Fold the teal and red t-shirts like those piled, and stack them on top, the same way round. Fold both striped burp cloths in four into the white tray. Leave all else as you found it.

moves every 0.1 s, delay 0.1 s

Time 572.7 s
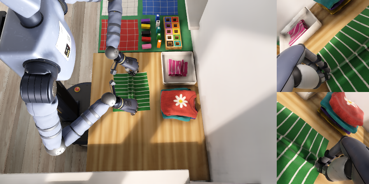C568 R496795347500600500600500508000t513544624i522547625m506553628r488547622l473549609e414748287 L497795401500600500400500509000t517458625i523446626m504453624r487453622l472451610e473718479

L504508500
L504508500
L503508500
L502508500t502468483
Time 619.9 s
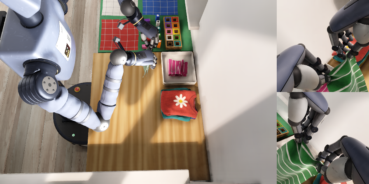C568 R519737388523597511590474535000t519545621i525559626m504556625r487550622l473552609e463744313 L522735408516595473416528546000t515463626i522449626m502452626r487454622l472451609e464674504

R513496508500497498500 L511496508
R513495508500497498500 L512495508500498499500
R513495508500497499500e513490500 L512495509500497499500e499494501
R513496508500497499500e517486495 L512496509500497499500
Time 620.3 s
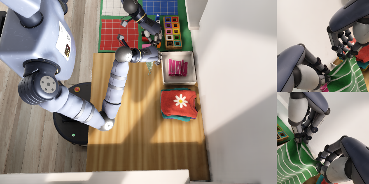C568 R525735392525596512588472539000t519545621i525559626m504556625r487550622l473552609e468740313 L527733412519594473415529543000t515462626i522449626m502452626r487454622l472451609e463673505

R514497507500498499500e514488497 L512496508500497499500
R515497507501498499500e509492502 L513497507500498499500
R515496507500498499500 L513496507500498498500
R515496507500497499500 L513497507500498498500
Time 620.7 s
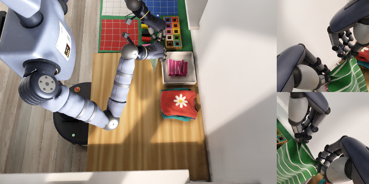C568 R531733395526596513586471542000t519545621i525559626m504556625r487550622l473552609e474735313 L532731415521594474413531539000t515462626i522449626m502452626r487454622l472451609e463672505

R516497507500497498500 L514497507500497499500
R516498506 L515498506500497499500
R517498505500498499500 L515497506
R517497505500498499500 L515498506500498499500
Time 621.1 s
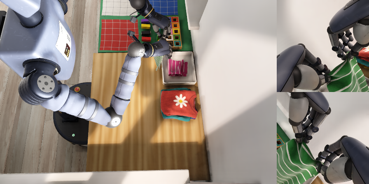C568 R538732399527595514584470545000t519545621i525559626m504556625r487550622l473552609e477733315 L539730418524594475413533536000t515462626i522449626m502452626r487454622l472451609e463671505

R517498505501498499500 L516498506500498499500
R517498505501498499500 L516498505500498499500
R518499504500498499500 L516498504500498500500
R518499504500498499500 L517499504500498500500
